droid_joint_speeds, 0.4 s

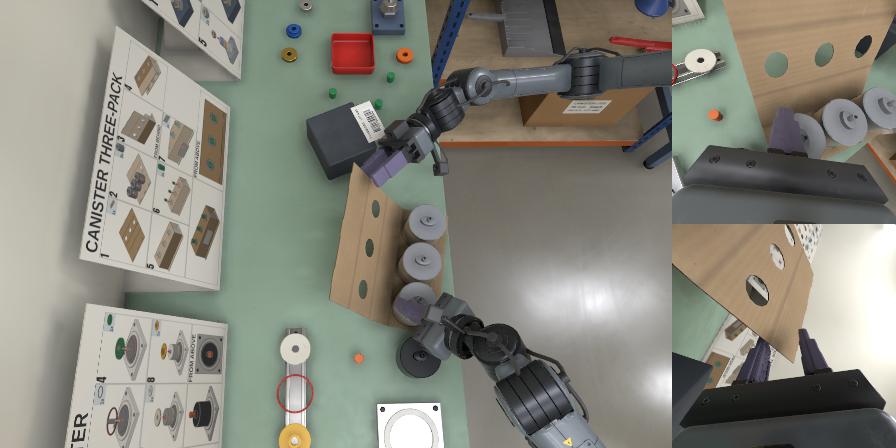R joints 33 23 -28 87 -30 4 88, 677 -43 146, 62 78 4, -52 38 76, 41. L joints 53 53 -52 111 -56 -27 -88, 590 180 84, 62 -37 -69, -52 -86 0, 0. Torso joints 374. Base. Camera 720 333 954, 1 -32 -95, -99 -11 3

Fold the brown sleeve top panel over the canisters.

[0.13, 0.12, -0.12, -0.16, -0.12, 0.58, -0.44, 0.67, 0.00, 0.00, 0.00, 0.00, 0.00, 0.00, 0.00, 1.00, 0.000, 0.000, 0.000, 0.000]
